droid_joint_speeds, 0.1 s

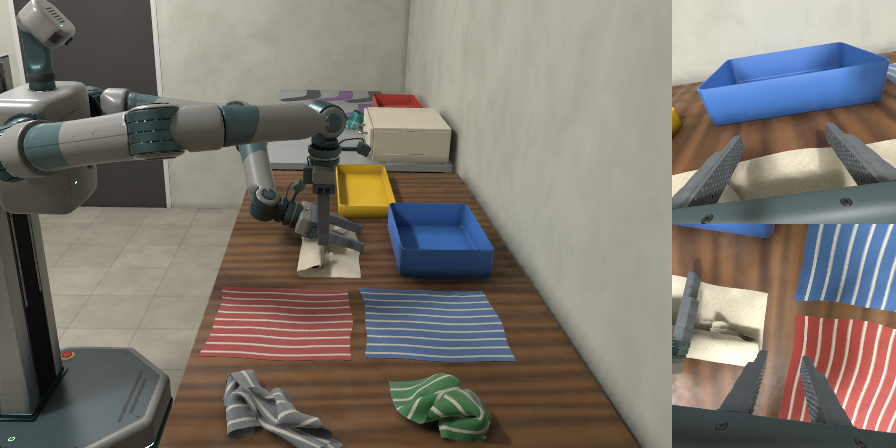R joints 107 31 -109 61 -73 88 28, 759 -309 128, 0 0 -100, -1 -100 0, 45. L joints 89 1 -117 77 -163 68 112, 852 -76 24, 94 -2 -33, -2 -100 0, 109. Torso joints 569. Base. Camera 753 -1606 676, 2 93 -37, 100 -2 2

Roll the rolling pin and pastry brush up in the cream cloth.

[0.00, 0.00, 0.00, 0.00, 0.00, 0.00, 0.00, 0.65, 0.00, 0.00, 0.01, -0.07, 0.01, -0.06, -0.03, 0.15, 0.000, 0.000, 0.000, 0.00]
